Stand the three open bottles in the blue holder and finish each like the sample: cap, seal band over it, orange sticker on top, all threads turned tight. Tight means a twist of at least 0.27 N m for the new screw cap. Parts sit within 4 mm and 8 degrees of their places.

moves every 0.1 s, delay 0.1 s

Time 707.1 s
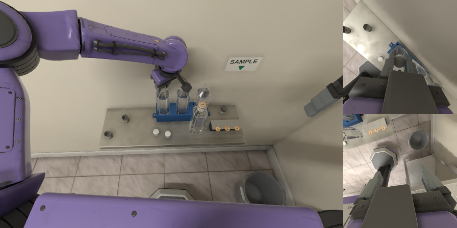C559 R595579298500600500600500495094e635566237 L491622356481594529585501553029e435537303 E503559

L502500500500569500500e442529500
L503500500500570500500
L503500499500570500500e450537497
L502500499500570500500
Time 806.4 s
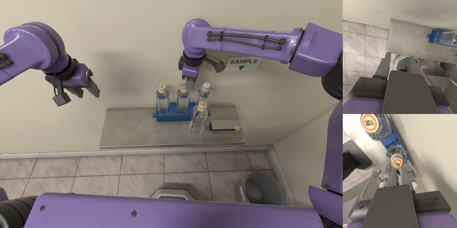C559 R520618354502600507531493595013e584547299 L433604332499598521600500504044e372566265 E503559

R501503500496500501500
R501503499
R502504499
hold
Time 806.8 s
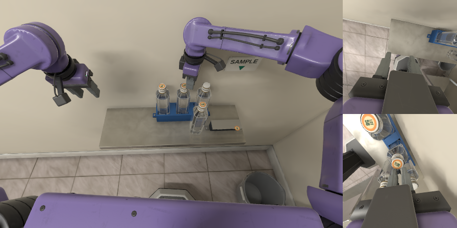C559 R520619354501600502531497595013e583550300 L433604332499598521600500504044e372567265 E503559

hold
hold
R501501499
R502501498
R503500497
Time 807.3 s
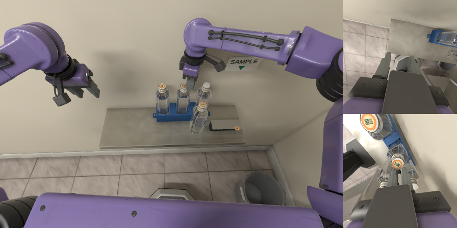C559 R520619354501600502531497595013e584550300 L433604332499598521600500504044e372567265 E503559

R504497496
R504494497
R503494498
R501495499
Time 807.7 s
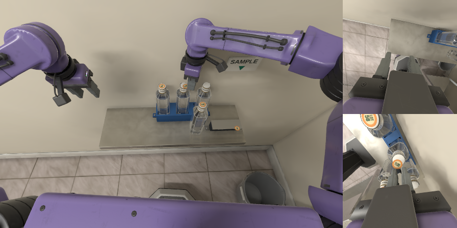C559 R521618353501600502531497595013e585549299 L433604332499598521600500504044e372567264 E503559

hold
hold
hold
hold
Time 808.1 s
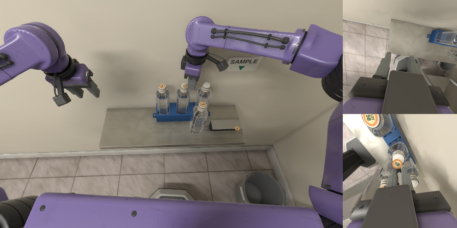C559 R521617353501600502531497595013e585549299 L433604332499598521600500504044e372567264 E503559

R498500500
R497500501
R495500502
R494500502
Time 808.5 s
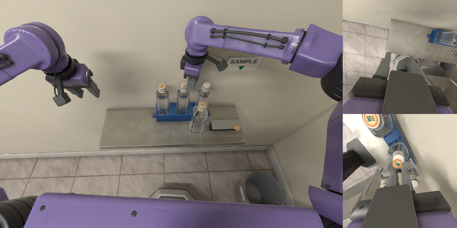C559 R521617353501600502531497595013e584549299 L433604332499598521600500504044e372567265 E503559

hold
hold
hold
R500500500500500500496
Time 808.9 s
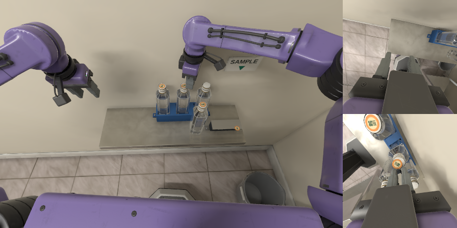C559 R519617353501600502531497595013e583549300 L433604332499598521600500504044e372567264 E503559

hold
hold
hold
hold
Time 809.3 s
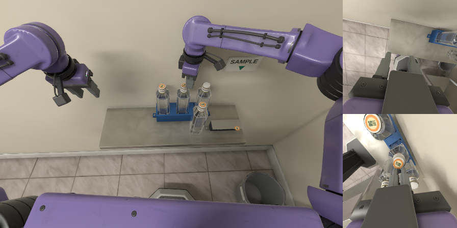C559 R519617353501600502531497595008e583549300 L433604332499598521600500504044e372567264 E503559

hold
R501501500499500501503
R501502501498500502503
R501503501498501502503
R501504501499500501503
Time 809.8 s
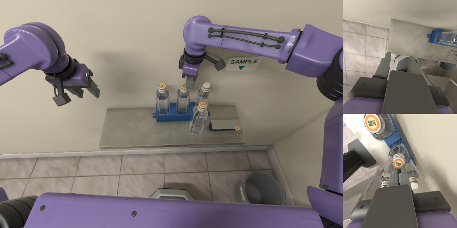C559 R519618353500600501531499595008e583549300 L433604332499598521600500504044e372567265 E503559

R501504500499500500503
R500505500500500500497
R500505500
R500506500
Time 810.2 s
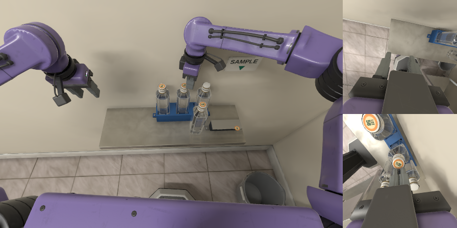C559 R520619354500600500531500595006e583550300 L433604332499598521600500504044e372567265 E503559

hold
hold
hold
hold
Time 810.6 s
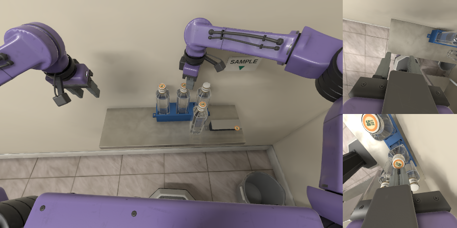C559 R520619354499600501531499595006e583550300 L433604332499598521600500504044e372567265 E503559

R500502500
R500500500
R500498500
R500496500
R500495500
hold
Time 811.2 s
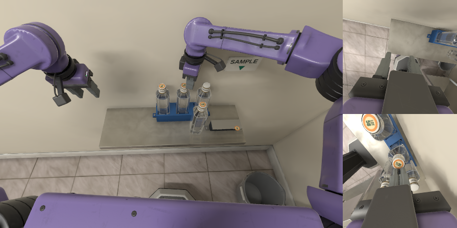C559 R520619353499600500531500595006e583549300 L433604332499598521600500504044e372566264 E503559

hold
hold
hold
R500500500500500500507
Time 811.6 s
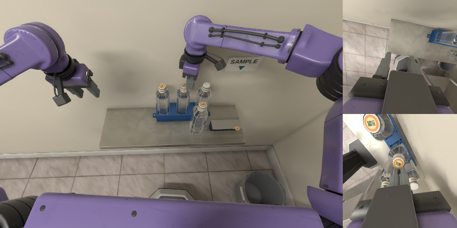C559 R520618354500600500531500595006e583549300 L433604332499598521600500504044e372567265 E503559

hold
hold
hold
R500500500500497499500
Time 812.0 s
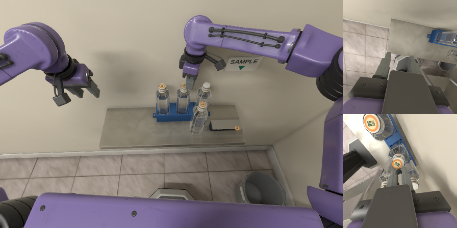C559 R520618354500600500531500595013e583549300 L433604332499598521600500504044e372567265 E503559

R500500500501494499500
R500499501503489498500e501504501
R500499501504484498500
R500498502505481497500
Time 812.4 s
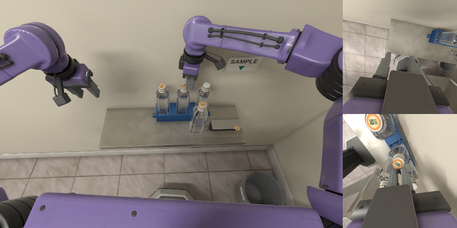C559 R520618354501600503522497597013e583550300 L433604332499598521600500504044e372567264 E503559

R500498502505479496500
R499499502504478495500
R499499502504477494500
R498499502503477494500
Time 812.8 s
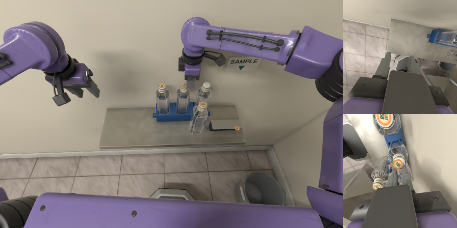C559 R519617354504600508499492600013e583550300 L433604332499598521600500504044e372566265 E503559

R498499503503477493500e496504503
R498499502502477492500
R498499502502477491500
R499499502501478490500
